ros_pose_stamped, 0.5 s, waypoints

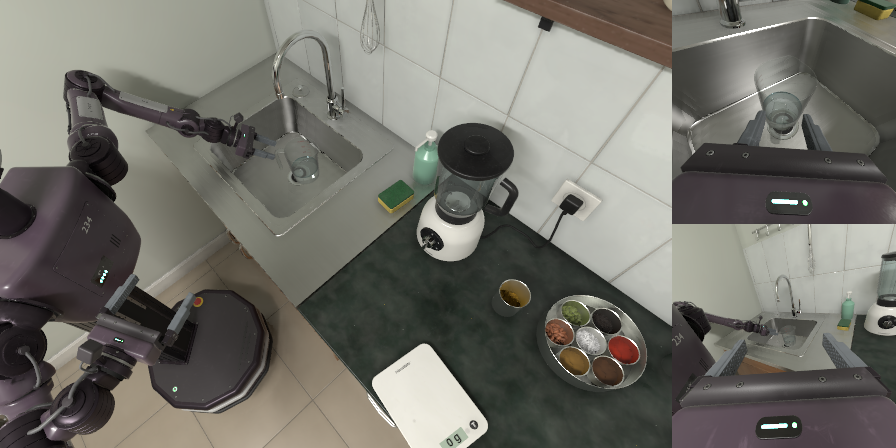R 350 -107 1227, 22 97 -14, 97 -23 -11, 110. L 374 552 883, 83 6 -55, 8 -100 1, 52. Camera 756 -326 1850, -12 51 -85, 99 7 -10
right_pose: {position: {x: 0.3499, y: -0.1069, z: 1.2274}, orientation: {x: -0.614, y: -0.437, z: -0.489, w: 0.440}}
right_gripper: {position: 0.1100}
left_pose: {position: {x: 0.3739, y: 0.5522, z: 0.8828}, orientation: {x: -0.879, y: -0.038, z: -0.475, w: 0.016}}
left_gripper: {position: 0.0524}

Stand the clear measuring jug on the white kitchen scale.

right_pose: {position: {x: 0.3505, y: -0.1070, z: 1.2269}, orientation: {x: -0.614, y: -0.437, z: -0.489, w: 0.439}}
left_pose: {position: {x: 0.3504, y: 0.5637, z: 0.8743}, orientation: {x: -0.875, y: 0.005, z: -0.483, w: -0.006}}
left_gripper: {position: 0.0554}
